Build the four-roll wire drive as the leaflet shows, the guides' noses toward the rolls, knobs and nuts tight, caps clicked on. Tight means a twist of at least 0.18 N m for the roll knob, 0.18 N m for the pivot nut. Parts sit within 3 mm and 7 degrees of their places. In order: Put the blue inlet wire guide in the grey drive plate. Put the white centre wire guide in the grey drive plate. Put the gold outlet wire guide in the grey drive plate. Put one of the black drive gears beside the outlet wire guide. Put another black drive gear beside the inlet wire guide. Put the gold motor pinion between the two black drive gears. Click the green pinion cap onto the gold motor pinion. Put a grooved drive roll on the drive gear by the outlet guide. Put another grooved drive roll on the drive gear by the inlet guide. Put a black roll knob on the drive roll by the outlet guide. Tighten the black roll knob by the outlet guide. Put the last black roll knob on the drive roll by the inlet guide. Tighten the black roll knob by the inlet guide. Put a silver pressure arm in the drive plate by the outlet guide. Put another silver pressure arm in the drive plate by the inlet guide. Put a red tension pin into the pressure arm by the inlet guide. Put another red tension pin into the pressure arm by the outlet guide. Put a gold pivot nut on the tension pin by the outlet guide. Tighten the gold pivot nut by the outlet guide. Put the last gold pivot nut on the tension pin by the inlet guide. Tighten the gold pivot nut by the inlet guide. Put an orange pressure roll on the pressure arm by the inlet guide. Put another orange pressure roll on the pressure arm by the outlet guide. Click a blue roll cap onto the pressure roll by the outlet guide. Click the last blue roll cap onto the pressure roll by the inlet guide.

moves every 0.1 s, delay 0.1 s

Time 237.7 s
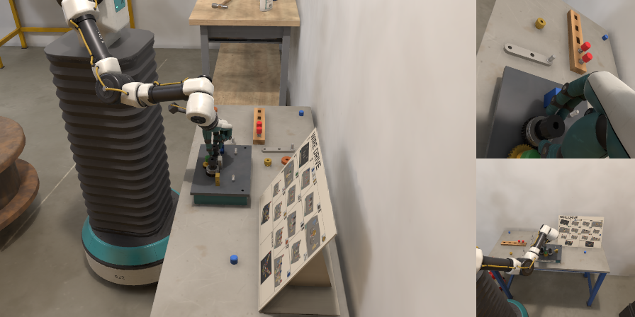C535 R479699553501600498541501591031t515524624i524569626m506570625r490540566l479539560e403652569

R498496503501475501500
hold
hold
hold
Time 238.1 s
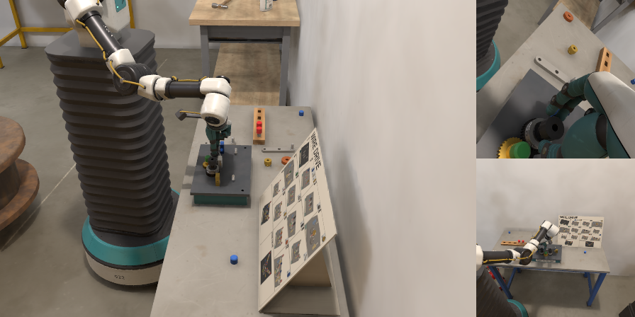C535 R479698554501600500501500600031t515524624i524569626m506570625r490540566l479539560e416646573

hold
hold
R500498502500501500500t500505500i500494500m500495500
R500498501500504500500
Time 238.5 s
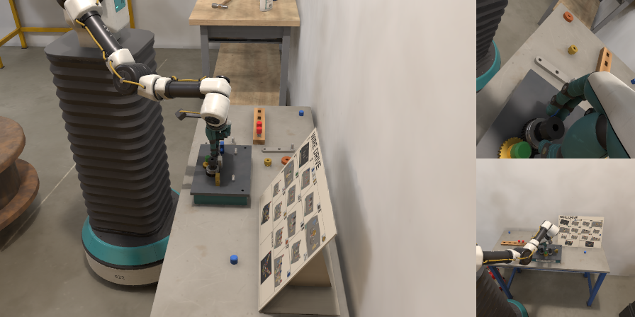C535 R479698553500600500502500600030t515524624i524569626m506569625r490540566l479539560e417646573

R499498501500507500500t500505500m500495500
R498499501500512500500t501504499i500498499m500500499l500500499
R499499501499527500500t501510497i499495498m500497498r500500498l501501498
R499499501499544500500t502514496i499494498m499496498r500500497l501500497
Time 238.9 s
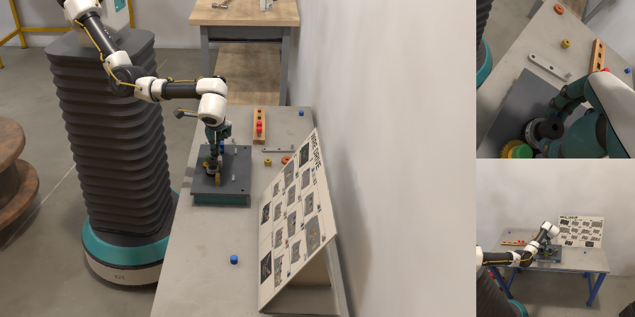C535 R479698553500600500515500599023t514527624i524564626m507565625r490540566l479539559e414647572

R498498501500554500500t502514496i499492498m499494498r500500497l501500497
R498498502500556499500t503516495i499491497m500493497r500500497
R499498502500556499500t504516495i498490497r500500497l501500498
R500498502499556499500t504517495i498489497m500491497r500500497l500500498
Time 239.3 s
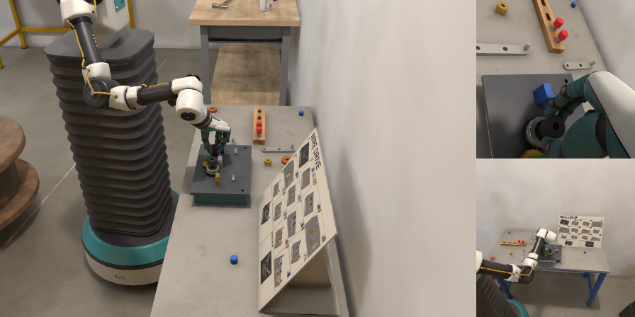C535 R479698553499600499577501564020t513529624i524564625m506565624r490540562l479539556e393656568

R500498502499557500500r500500497l500500498
R499498502499556500500r500500497l500500498
R499498501499556499500t504516496i498490497m500493498l500501498
R499498501499557500500t504515496i498491497r500501498
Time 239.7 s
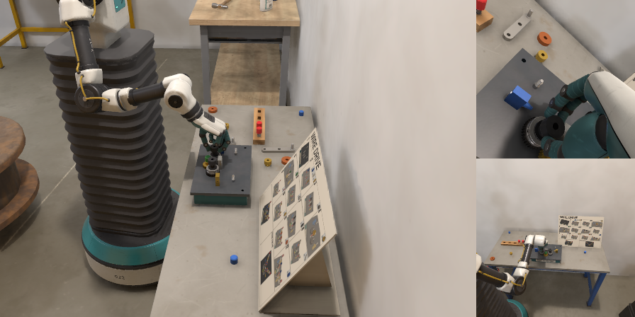C535 R479698553499600500600501492020t513529624i524564626m506565625r491539559l479539553e382665578

R499498501499557500500t504513497l500501499
R500498501498558501500t503512497i499492498m500494498r499501499l500501499
R500498501498561501500t503511497r499501499
R500498502499563501500t502511497m500495498l500501499
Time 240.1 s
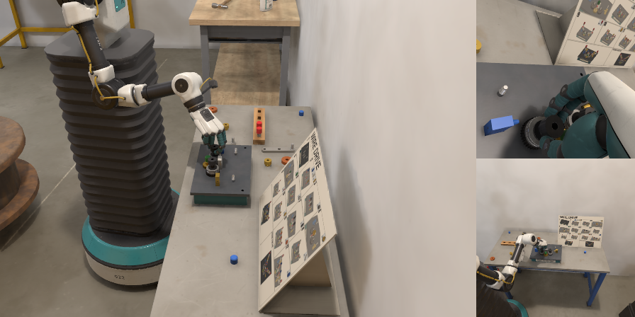C535 R479698553500600501564501423021t515529624i524564626m507565625r490541557l478541552e389670597

R500498502499565501500t502510498m499496499r500502499
R500498502499565502500t502509498i498493498
R500498502499565502500
R499497501499552502500t502509498m500497499
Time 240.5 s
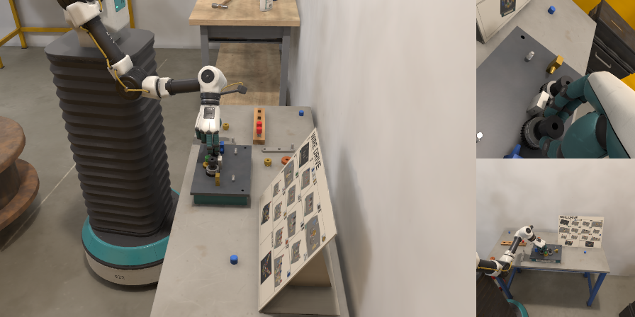C535 R479698553500600501481501402021t515528624i524564626m506564625r490542556l478542551e407665607

R499497502499527502500t502508498i499494498r500501500
R499497502500509501500
hold
Rt502509498
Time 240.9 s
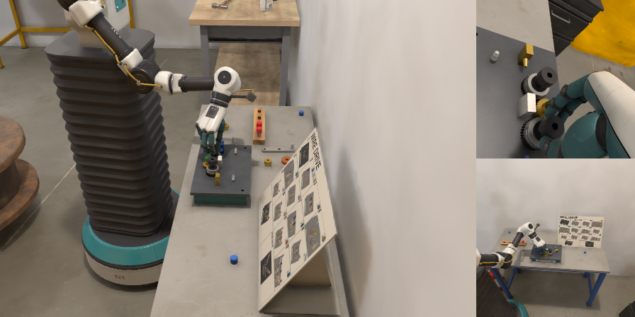C535 R479698553499600500448500415021t515528624i524564625m506564625r490543556l478542551e418659605

Rt501510497i499493498
Rm500496498
R499497501
Rt501511497i499492498
Rt501513497m500495498
Ri498491497
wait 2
R499497502500498500500t501506498i499496499m500498499
R499497502500496500500t501500500i501500500m500500501
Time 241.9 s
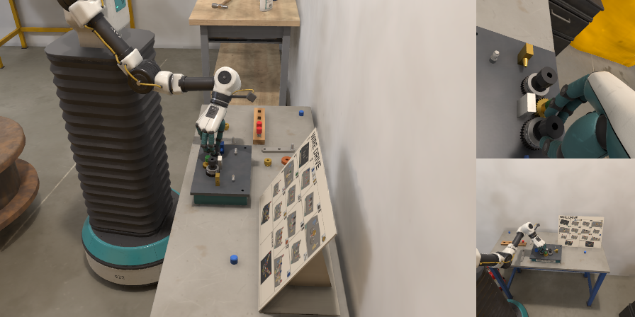C535 R479698553499600501448500415021t515528624i524564625m506564625r490543556l478542551e418658605

R499497502500493500500t500498500i500502500m500502500
R499497501500488500500t500496500i500504500m500504500
R499498501500469500500
R499499501500450500500t500499500i500503500m500502500
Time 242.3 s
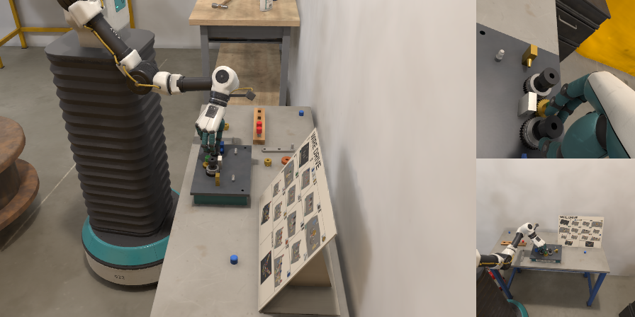C535 R479698553499600501454500411025t516526624i524566626m506566625r490543556l478542551e416660606

R498499501500438500500m500501500r500500503l500499501
R498498501499436499500r500498506l501498505
R499498500499435499500r500499504l500499504
R500498501500435499500r500498505l500499503
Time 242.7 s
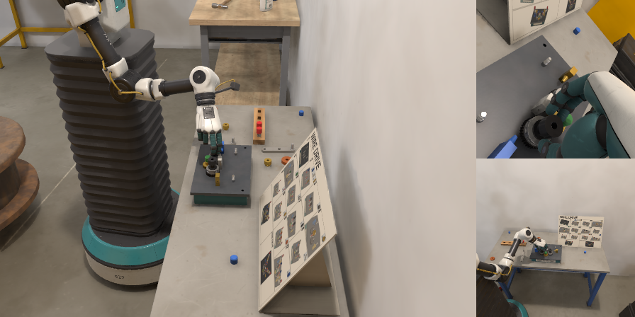C535 R479698553498600500520501402030t515524624i524570626m506569625r490543558l478541552e399669606

R500498501500438499500t500499500l500500502
R500498501500441499500r500498503
R500498501501444500500r500500502l500500502
R500498502501444500500r500500502
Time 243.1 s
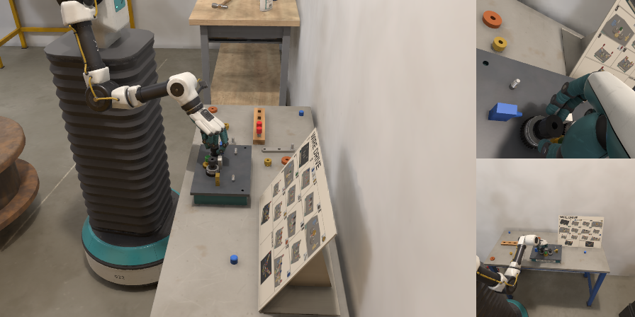C535 R479698553499600498588500452030t515524624i524570626m506569625r490540564l478540556e384669589

R500498502501443500500l500500502
R500498501501444499500
R500497500502445500500l501500501
R500497500502444500500
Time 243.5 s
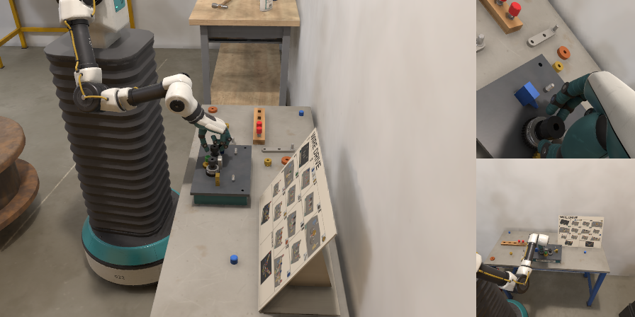C535 R479698554500600497593501537031t515524624i524570626m506569625r490540566l478540559e384661572

R500497500501443500500
R500498501501445500500
R500497502501445501500
R499497503501454501500
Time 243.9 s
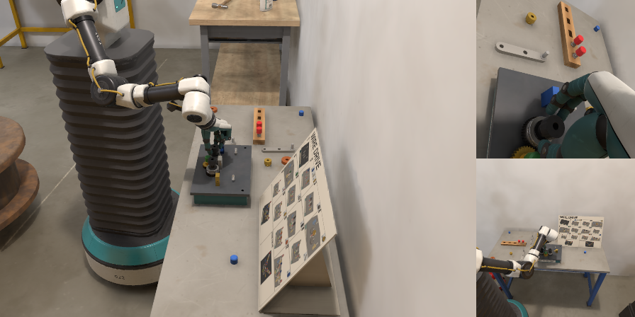C535 R479698553501600498550501587031t515524624i524570626m506569625r490540566l479540559e402653569

R499496503501475501500
hold
R498497501500499500500
R498498501
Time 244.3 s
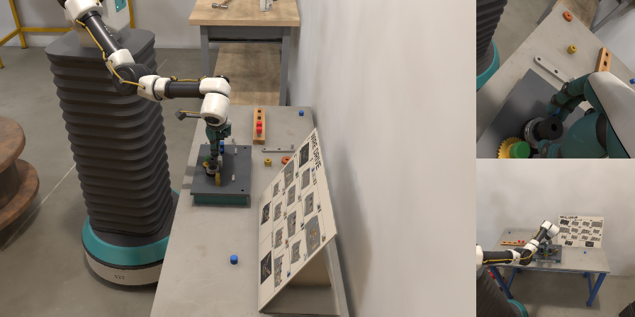C535 R479698553501600500502500600031t515524624i524570626m506569625r490540566l479540559e416646572

hold
hold
hold
R499498502500502500500t500505500i500494500m500495500
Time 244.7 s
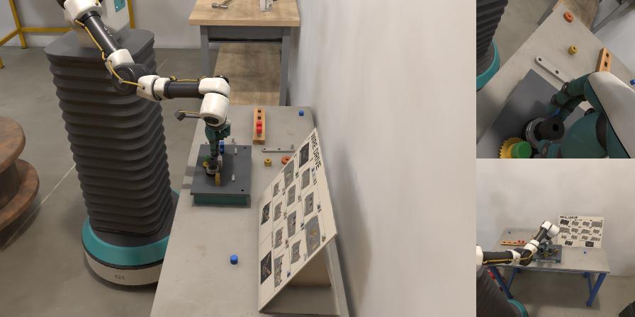C535 R479698553502600500501500600031t515524624i524570626m506569625r490540566l479540559e416646572

R499498501500504500500
R499498501500507500500i500494500m500495500
R499498501500512500500t500498500i500494500m500495500
R499498501499527500500t500506499i499496499m500498499
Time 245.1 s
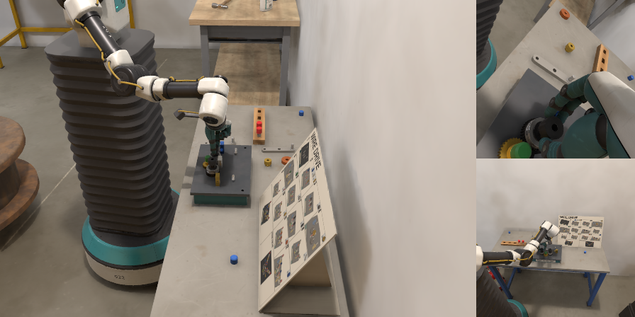C535 R479698553501600500506500600023t515526625i524564626m506565625r490540566l479540559e414647572

R499499501499544500500t502520495i498492497m500493497r500500498l500500499
R498499500500554500500t504532488i497487494m500487493r500500497l500500497
R498498501500556499500t504533487i497484494m499485493r500500497
R499498502500557499500r500500497l501500498
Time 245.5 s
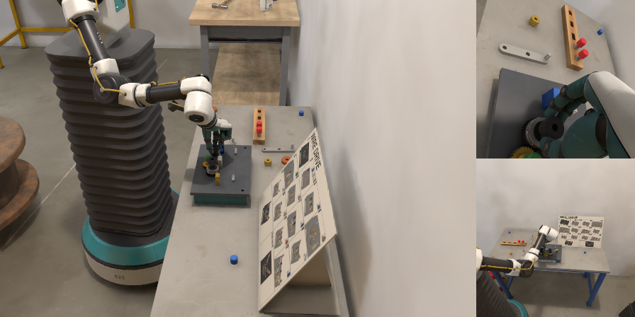C535 R479698553500600498555501584020t514529624i524563625m506564625r490540564l479540558e398654568

R499498502500557499500i498483494m499484493r500500497l501501498
R500498502500557499500r500500497l501501498
R500498502499556500500r500500497l500500498
R500498502499557500500t506530488r500500497l500500498
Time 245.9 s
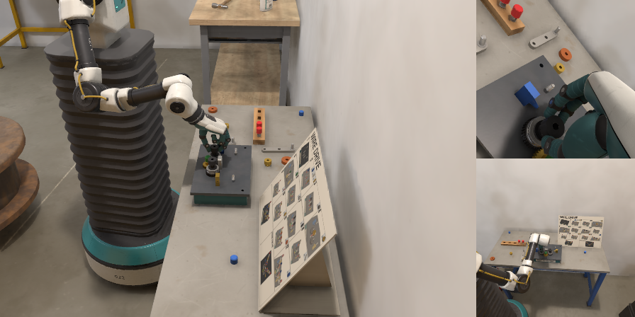C535 R479698553500600499598501521019t513530624i525563625m505564625r490540561l479540555e382662574

R500498501499557500500
R500498501499557500500r500501498l500501498
R500498501498558501500
R499498501498562501500
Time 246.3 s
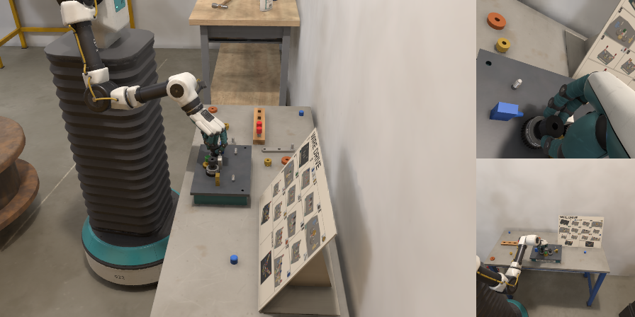C535 R479698553499600500589501455019t514530624i525563625m505564625r491540558l479540553e386670593

R499498501498557501500t505530487i496483493r499501499l500501499
R499497501499546501500
R499497501499538501500
R499497501499534500500i496482493r500502499
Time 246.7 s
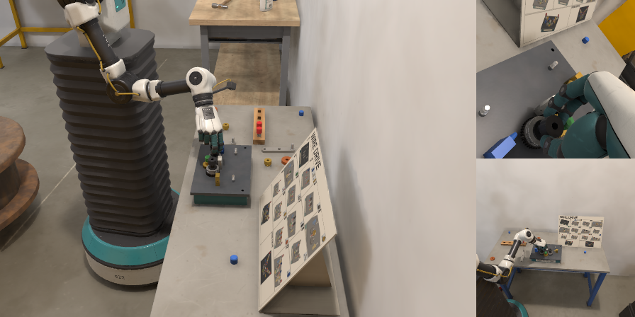C535 R479698553498600500524501403018t515530624i525563625m505563625r490541557l478542551e400668606

R499497501499533500500
R499497501499533500500
R499497501500533501500
R499497501500533501500
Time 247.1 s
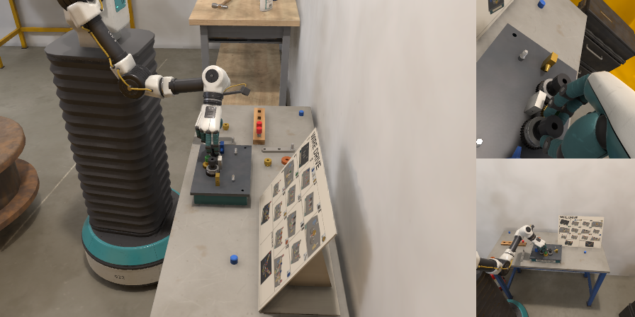C535 R479698553498600500478500402018t515530624i525563625m505563625r490543556l478542551e411663607

R499497501500526500500
R498497501500514500500
hold
hold
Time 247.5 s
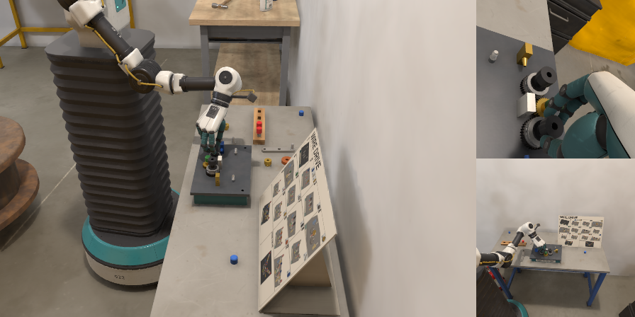C535 R479698553498600501446500416018t515530624i525563625m505563625r490543556l478542551e419658605

R499498501
hold
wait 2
R499497501500498500500t503526490i496484494m500488494
R499497501500496500500t501511497i498493498m500495498
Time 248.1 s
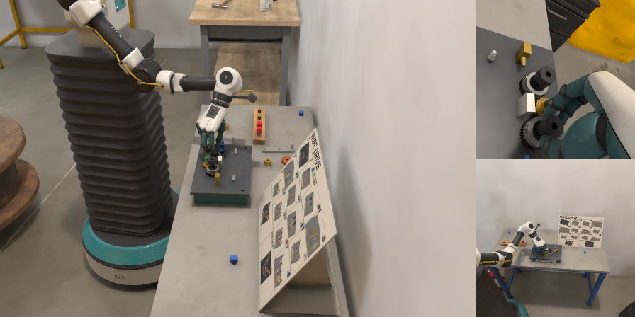C535 R479698553498600501445500416018t515529624i525563625m505563625r490543556l478542551e419658605

R499497501499493500500t500499500i500501500m500501500
R499497501499487500500t500498500i501503500m500503500
R500498501500471500500t500496500i501505500m500505500
R500499501501454500500t499496500i500505500m501505500r500499504l500498503
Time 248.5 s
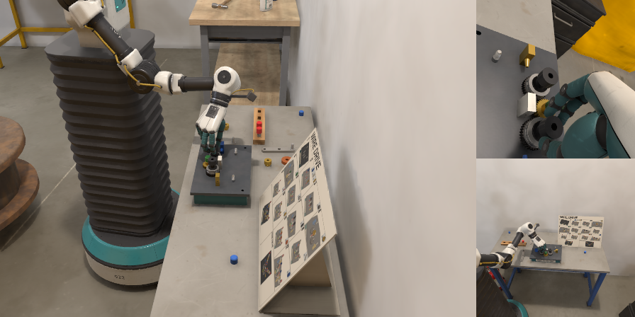C535 R479698553498600500453499411023t516527624i525565625m505564625r490543556l478542551e417659606

R499499502500444500500t499497500i499503500l500499503
R498498501500442499500t500499500r500498507l501498506
R499498501500442499500i499500500m501501500l500499503
R499498501500442499500t500501500r500501503l500500503
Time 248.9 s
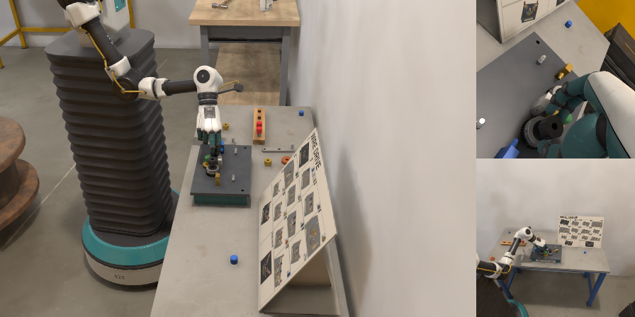C535 R479698553497600500521500402031t515523624i524570625m505569625r490541561l478540555e402668606

R500498501500442499500r500500502l500500502
R500498501500442499500r500500502
R500498502500443499500r500499502
R500498502501444499500l500500501
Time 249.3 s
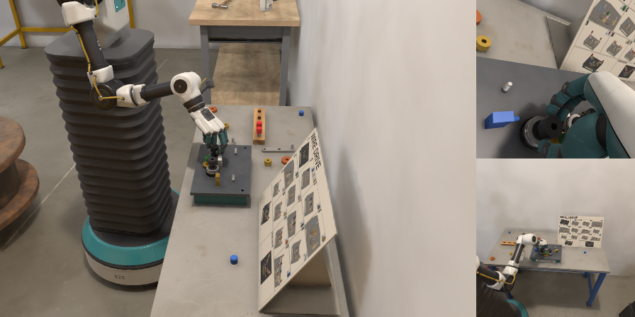C535 R479698553498600498585500447031t515524624i524570625m506570625r490541565l478540558e386670594

R500498502501444500500
R500498501501444500500
R500498501501445500500l501499501
R500498500501445500500
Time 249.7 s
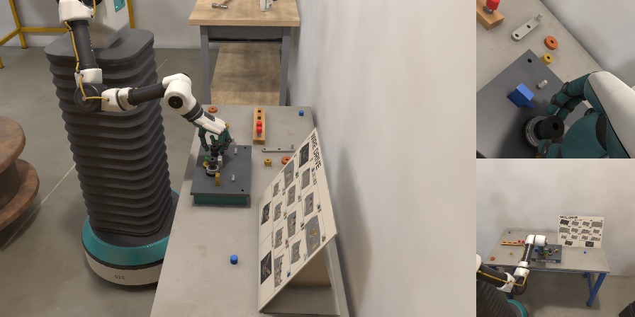C535 R479698553500600497598501520031t515524624i524570625m506570625r490540566l478540559e382663575

R500497501502444500500
R500497501502443500500
R500497501502443500500
R500497501501444500500
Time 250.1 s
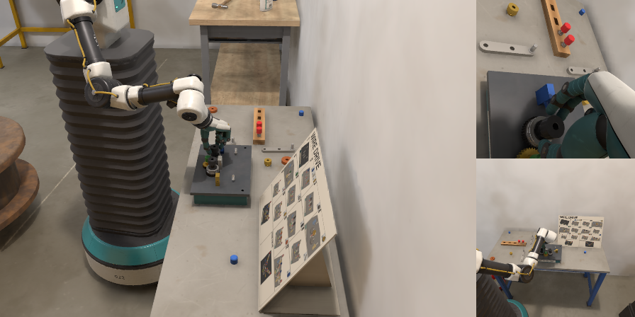C535 R479698553501600498556501583031t515524624i524570625m506570625r490540566l479539560e397655568

R500496502501457500500
R499496503501478501500
R498497502500494501500
hold
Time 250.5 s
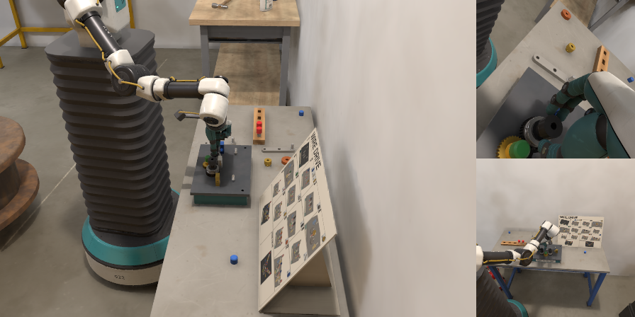C535 R479698553502600500502500600031t515524624i524570625m506570625r490540566l479539560e416646572

hold
R499498502500501500500t500504500i500495500m500496500
R500498502500502500500
R499499502500503500500t500504500i500495500m500496500
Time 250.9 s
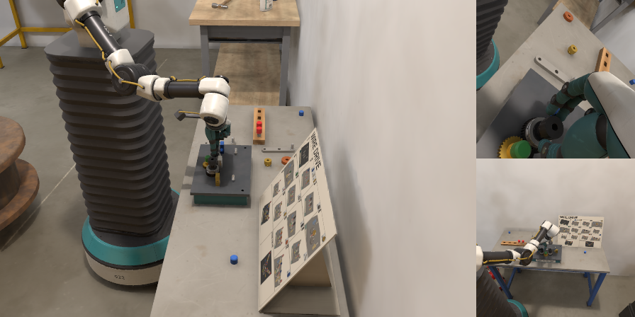C535 R479698553502600500502500600029t515525624i524568625m506569625r490540566l479539560e416646572

R499499502500503500500t500499500i500495500m500495500
R499498502500504500500i499500500
R499498501500508500500i500501500m500498500
R499499500500519500500t501514497i499494498m500496498r500500499l500500499
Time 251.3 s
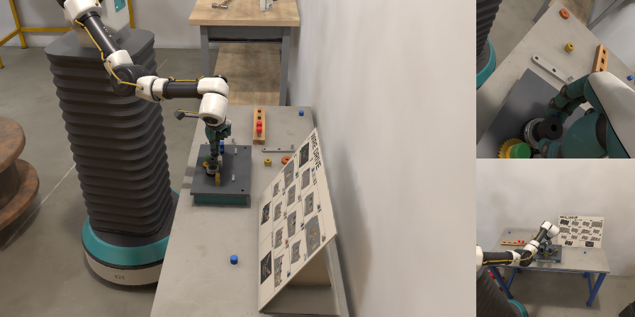C535 R479698554502600500506500600024t515525624i524564626m506564625r490540566l479539560e414647572

R499499500500530500500t502526492i498487496m499491496r500500497l500500497
R498498501500536500500t502526492i498486496m499489495l501500497
R499498501500537500500t504527490i498485495m499487494r500500497
R499498501500537499500t507529489i497484494m500485493r500500497l501501497
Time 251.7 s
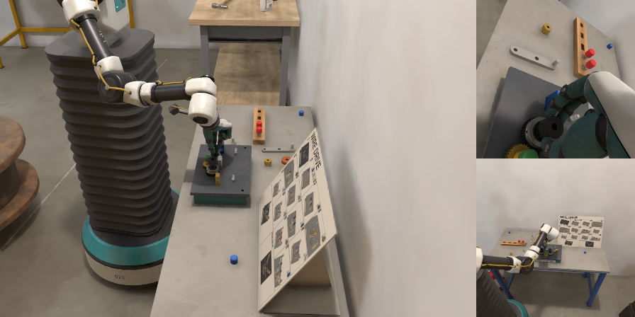C535 R479698553501600499540500592020t512529624i524563625m506564625r490540563l479539557e403652569

R500498501500538499500t509531488i497484494m500484493
R500498501499538500500t511530488r500500497l500500498
R500498501499536500500m499484492r500500497l500500498
R500498501500497500500t514531488m498483492l500500498
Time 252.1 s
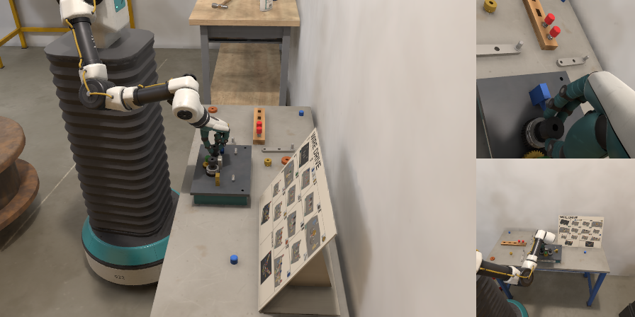C535 R479698553501600499576500565018t508529623i525562625m507564625r490540561l479540554e388658569

hold
Rt515531487r499501498l500501499
hold
Ri496483493m501486493r500501499l500501499
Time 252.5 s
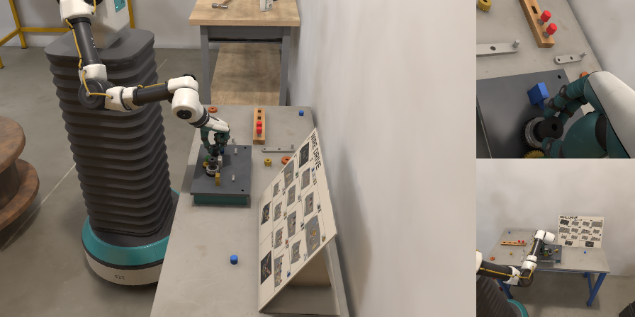C535 R479698553501600499578500562018t512529624i525562625m505562625r490540558l479540552e389657568

Rt510527490i496485494m501488494
Rt504512497i498494498m500495498
Rt500499500i501500500m499500500l500500501
Rt500497500i501502500m499502500
Rt501496500i500504500m499504500
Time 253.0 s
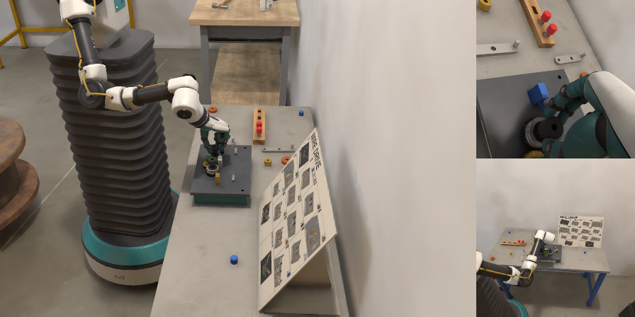C535 R479698553501600499578500562021t511528624i525563625m505564625r490541557l478541552e389657568

Rt502494500i500508500m500507500r500499504l501499502
Rt503496500i499506500m501506500l501498503
Rt502498500m502503500l501498503
Rt502501500r500500505l500499505
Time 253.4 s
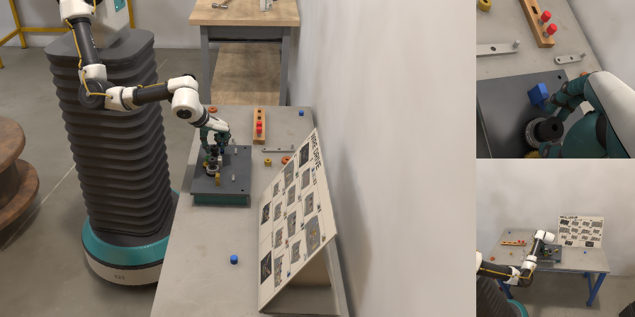C535 R479698553501600499578500562034t514522624i525571625m505571625r491540560l479539555e389657568

R499498501i499500500l500500503
Rl500500503
R499497501r500500502
R500496501
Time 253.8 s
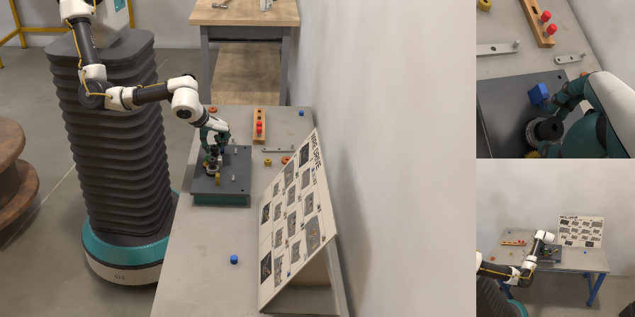C535 R479698553501600499578500562033t515523624i524571625m506571625r491540565l479539559e389657568

R500487501
R500475501501501500500
R498468499501511500500
R497469495501524500500
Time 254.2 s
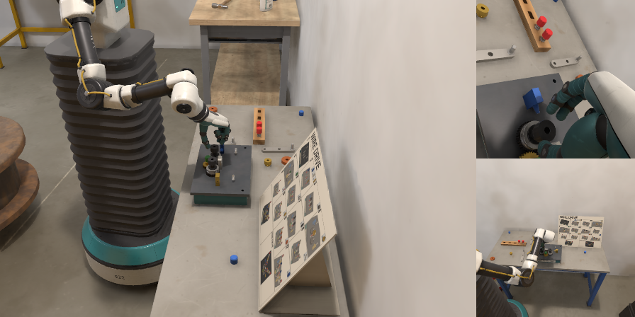C535 R479692553501600499580500561033t515523624i524571625m506571625r491540566l479539559e389656567

R494477491501534500500
R493485486500538500500
R492492484500539500500
R493497484500538500500
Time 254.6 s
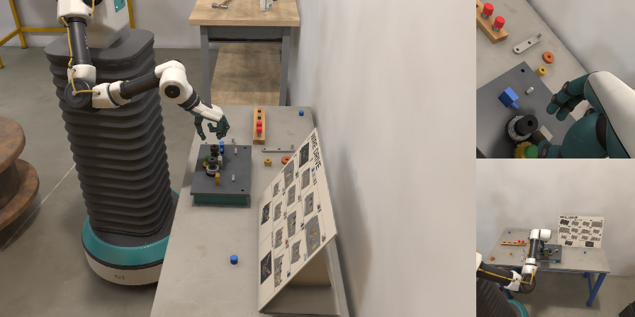C535 R477684549500600500597500525033t515523624i524571625m506571625r491540566l479539559e380656564

R493499484500538500500
R494500484500539500500
R493500484500539500500
R493500485500539501500
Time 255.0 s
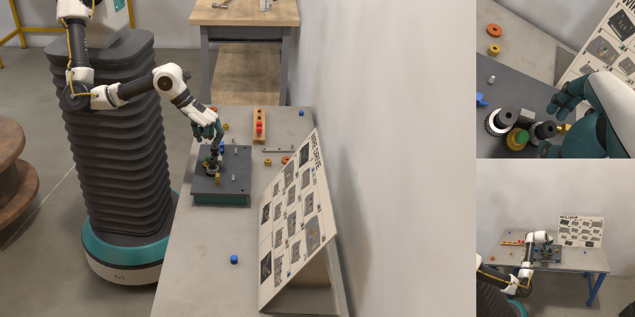C535 R474684542501600500594499466033t515523624i524571625m506571625r491540566l479539559e376659568

R493499485500539501500
R494500485499539501500
R494500485499539501500
R493500485500539501500
